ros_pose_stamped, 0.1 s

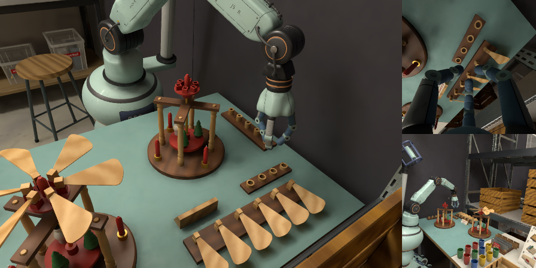R 582 174 963, 14 0 -99, 99 3 14, 25, tips 0 -20 147, 18 10 147, -18 10 147. Base. Camera 958 -308 1432, -65 44 -62, 53 85 4
pose: {position: {x: 0.5819, y: 0.1742, z: 0.9625}, orientation: {x: 0.693, y: 0.717, z: 0.048, w: 0.048}}
gripper: {position: 0.0250}
thumb: {thumb_x: 0.0000, thumb_y: -0.0203, thumb_z: 0.1469}
index: {index_x: 0.0178, index_y: 0.0104, index_z: 0.1468}
middle: {middle_x: -0.0178, middle_y: 0.0103, middle_z: 0.1466}
base: {forward: 0.0000, left: 0.0000, turn_left: 0.000}

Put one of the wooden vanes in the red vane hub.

pose: {position: {x: 0.6211, y: 0.1992, z: 0.9222}, orientation: {x: 0.696, y: 0.714, z: 0.055, w: 0.054}}
thumb: {thumb_x: 0.0000, thumb_y: -0.0207, thumb_z: 0.1470}
index: {index_x: 0.0180, index_y: 0.0106, index_z: 0.1468}
middle: {middle_x: -0.0180, middle_y: 0.0105, middle_z: 0.1466}
base: {forward: -0.0002, left: -0.0001, turn_left: 0.000}
